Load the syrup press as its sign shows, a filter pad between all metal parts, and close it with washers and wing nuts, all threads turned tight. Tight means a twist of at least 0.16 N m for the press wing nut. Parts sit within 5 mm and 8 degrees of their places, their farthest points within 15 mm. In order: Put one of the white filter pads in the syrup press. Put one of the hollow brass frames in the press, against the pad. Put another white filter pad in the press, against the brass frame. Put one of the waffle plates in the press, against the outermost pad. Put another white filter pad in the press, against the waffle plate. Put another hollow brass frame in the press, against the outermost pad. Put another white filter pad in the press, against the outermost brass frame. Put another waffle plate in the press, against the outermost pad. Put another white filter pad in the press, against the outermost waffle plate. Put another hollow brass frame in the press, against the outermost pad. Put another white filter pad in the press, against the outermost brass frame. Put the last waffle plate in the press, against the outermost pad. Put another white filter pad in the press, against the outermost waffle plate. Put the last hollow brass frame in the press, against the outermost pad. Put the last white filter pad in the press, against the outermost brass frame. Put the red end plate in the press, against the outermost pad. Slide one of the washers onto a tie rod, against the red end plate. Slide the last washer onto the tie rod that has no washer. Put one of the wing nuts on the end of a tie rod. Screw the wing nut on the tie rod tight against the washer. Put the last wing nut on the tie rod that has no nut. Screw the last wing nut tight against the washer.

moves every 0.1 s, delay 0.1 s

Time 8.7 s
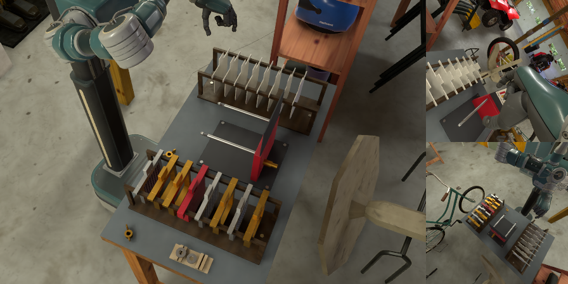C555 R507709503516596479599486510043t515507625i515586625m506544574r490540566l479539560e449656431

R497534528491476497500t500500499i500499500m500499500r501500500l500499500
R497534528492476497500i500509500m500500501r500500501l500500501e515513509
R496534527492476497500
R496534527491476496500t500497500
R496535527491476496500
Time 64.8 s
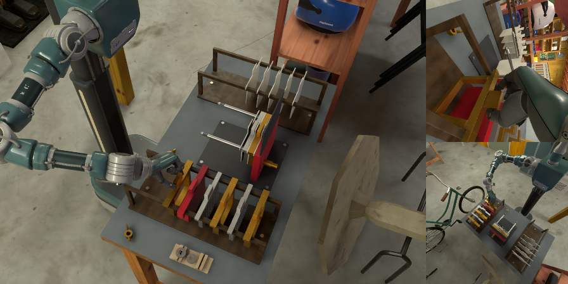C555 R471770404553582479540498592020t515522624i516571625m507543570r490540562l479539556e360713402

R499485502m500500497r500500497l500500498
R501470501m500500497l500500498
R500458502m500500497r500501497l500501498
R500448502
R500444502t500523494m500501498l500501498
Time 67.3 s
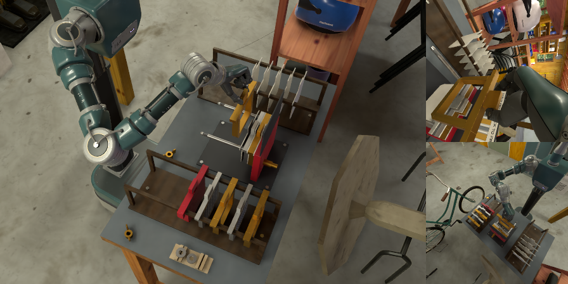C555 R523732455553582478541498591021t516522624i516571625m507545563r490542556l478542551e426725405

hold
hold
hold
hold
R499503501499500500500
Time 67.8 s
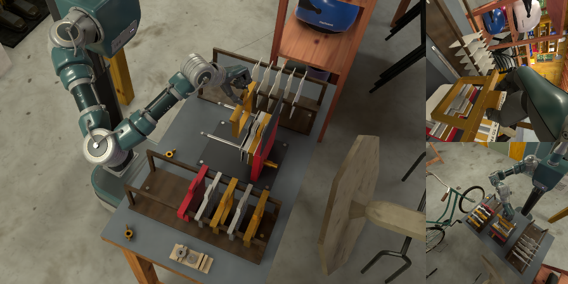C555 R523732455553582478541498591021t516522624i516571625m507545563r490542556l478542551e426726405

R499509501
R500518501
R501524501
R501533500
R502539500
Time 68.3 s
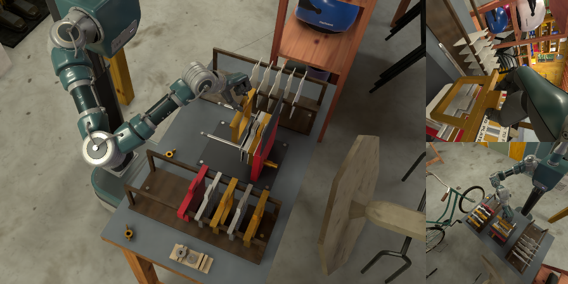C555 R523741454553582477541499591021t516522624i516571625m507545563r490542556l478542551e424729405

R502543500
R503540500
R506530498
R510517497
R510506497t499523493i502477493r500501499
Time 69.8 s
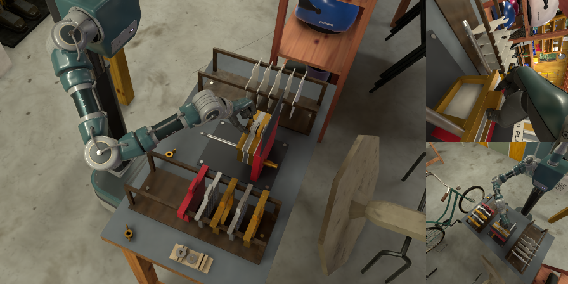C555 R529764451553582478541499591021t516522624i516571625m507545563r490543556l478542551e421740409

Ri499501500
Rt500499500i500502500
Rt500498500i500502500
Rt500495500i500505500m500499502r500499501l500499501
Rt499493500i500507500m500499505r500499502l500500503
Rt499495500m500500506r500498506l500499504
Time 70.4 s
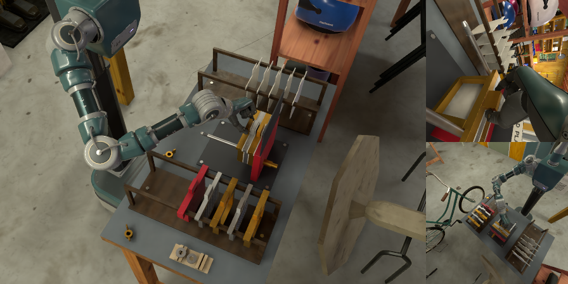C555 R529764451553582477541499591027t516518624i515575626m507545563r490543556l478542551e421740409

Rm500500506r500499504l501497504
Rm499500505r501497504l501498505
Rm499499505r500498503l501499503
R499499502r500499503
R497494503l501500502
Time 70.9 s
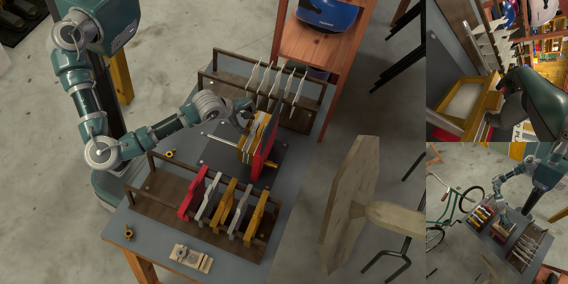C555 R529764451553582477541499591035t515513624i515581626m506544572r490539563l478539558e421740409

R495487504
R491476510r500501501
R488471518r500501501
R495479533r500501501
R504492546
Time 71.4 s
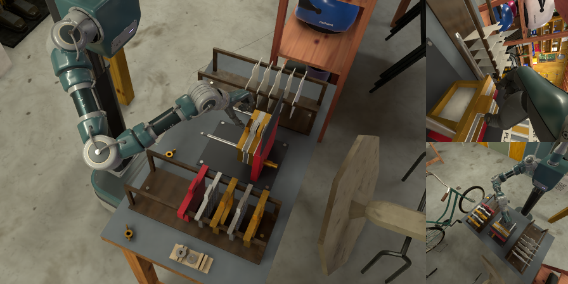C555 R525756455553582477541499591034t515513624i515581626m506544574r490540565l479539560e422737408

R510501554
R511503555
R510504554
R510504554
R510504554
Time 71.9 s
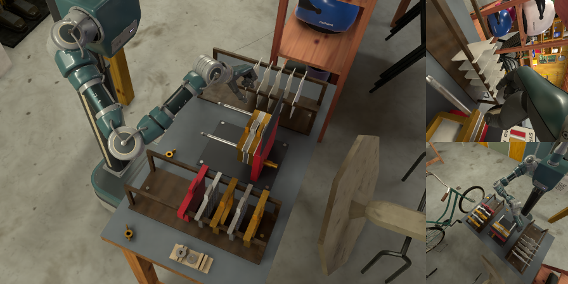C555 R530755481553582477541499591034t515513624i515581626m506544574r490540566l479539560e438741419

R510504554501499499500
R510504554
R510505553
R510508550
R509513544
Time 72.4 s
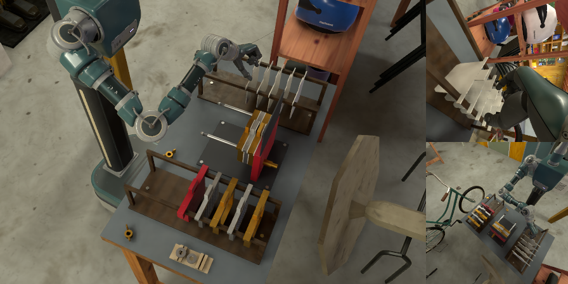C555 R537757508553582478541498591034t515513624i515581626m506544574r490540566l479539560e453744437

R505520530
R501525515
R499523504
R499516500e496504499
R499509500
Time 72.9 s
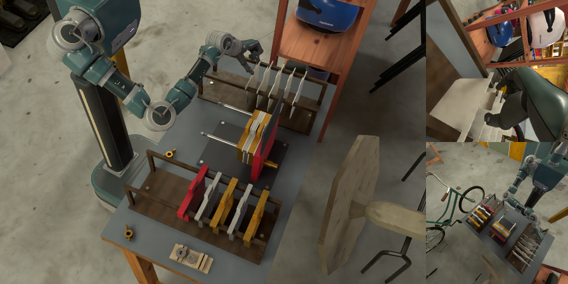C555 R540767522553582478541498591034t515513624i515581626m506544574r490540566l479539560e456748448

hold
hold
hold
R498499501t500505500i500495500
R497499501
Rt500505500i500495500
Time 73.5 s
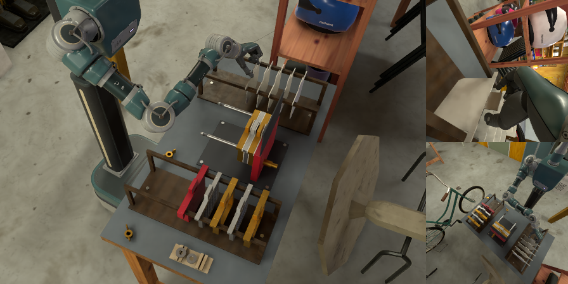C555 R539770522553582478541498591033t515513624i515580626m506544574r490540566l479539560e455749448

Rt500504500i500495500
R499499500t500504500i500495500
R499499500500501500500t500504500
Ri500496499l500500499
R499500501500500500500m500500498r500500498l500500498
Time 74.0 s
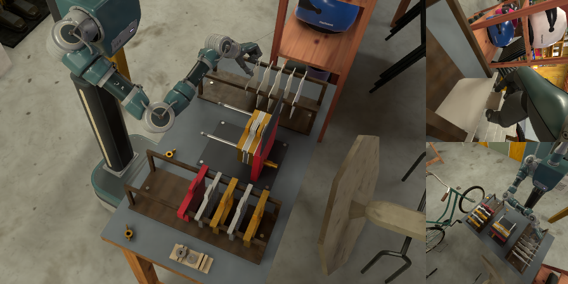C555 R539769521553582478541498591023t515520625i515573626m506544574r490540566l479539560e455749447

R499499501i500496499
R500493501t500503500m500500497r500500498l500500498
R500484501t500503499i500497500
R500470501r500501499
R499458501
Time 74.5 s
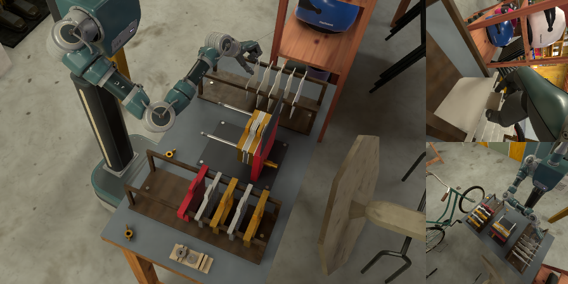C555 R539766521553582478541498591023t515520625i515572625m506544571r490540563l479539557e456747447

R499449501e519467495
R499445500e521455490
R500443499e521446488
R499445496e516444487
R494455482e504453478
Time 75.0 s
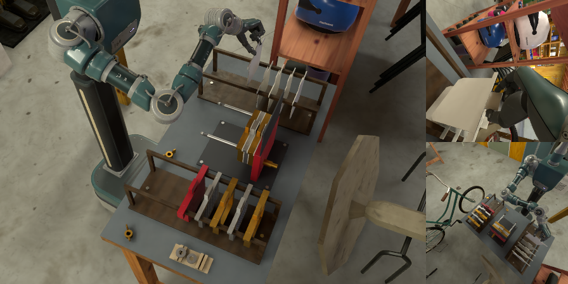C555 R539740521553582478541498591023t515520624i515572626m506543570r490541563l479539557e465729444

R490468466
R486484453
R485494447
R485499446e469512464
R485500447
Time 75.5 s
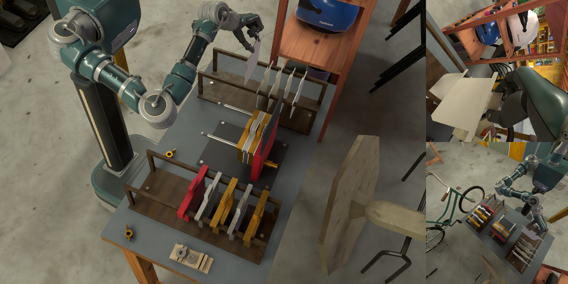C555 R534726503554582478541497591023t515520624i515572626m506544570r490541563l479539557e459717427

R485501447
R485500447
R485500447
R485500448
R487505452
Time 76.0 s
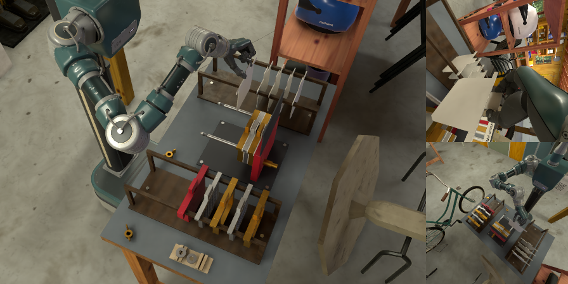C555 R525726474554582478541497591023t515520624i515572626m506543570r490541563l479539557e439721410

R489509459499501501500
R493513474
R496513489
R499509499
hold
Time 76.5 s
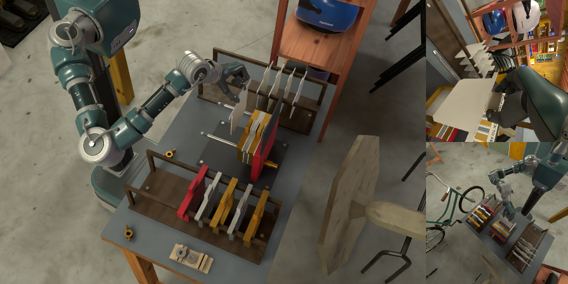C555 R520731456553582478541498591023t515520624i515572626m506543570r490541563l479539557e424723403

R500500502
hold
R499500501
R499504501
R500509502501499499500
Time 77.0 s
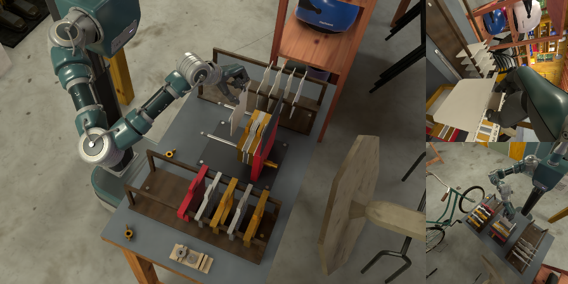C555 R520732456553582478541498591023t515520624i515572626m506543570r490541563l479539557e424724403

R500516502
R501522500
R502529500
R504535499
R505539499
